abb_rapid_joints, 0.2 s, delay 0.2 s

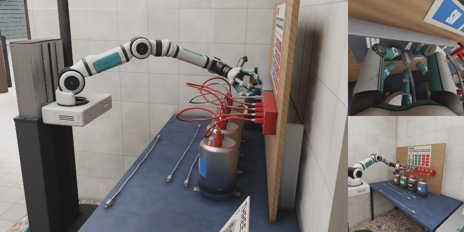R joints -31 60 50 -81 54 -138, 892 264 293, 85 -42 -31, -53 -70 -48, 52, tips 0 -32 146, 33 -11 147, 20 28 147, -21 28 147, -33 -11 147. Torso joints 605. Base. Camera 868 -1380 635, -21 93 -29, 97 23 0
MoveAbsJ [-30.8,60.1,49.7,-81.4,54.0,-138.1], vmax, fine, tool0;
g_MoveTo 52.0;
Set_thumb [0.0,-32.1,145.7];
Set_index [33.2,-10.6,146.9];
Set_middle [20.5,28.1,146.8];
Set_ring [-20.5,28.5,146.6];
Set_little [-33.4,-11.0,146.8];
Set_torso [605.0];
Set_base [0.0,0.0,0.0];

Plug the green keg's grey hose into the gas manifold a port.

MoveAbsJ [-31.8,59.4,49.7,-80.7,55.0,-138.8], vmax, fine, tool0;
g_MoveTo 55.5;
Set_thumb [0.0,-38.9,147.6];
Set_index [33.6,-10.9,147.0];
Set_middle [20.6,28.1,147.0];
Set_ring [-20.4,27.8,146.3];
Set_little [-33.4,-10.8,147.1];
Set_base [0.1,0.0,0.0];
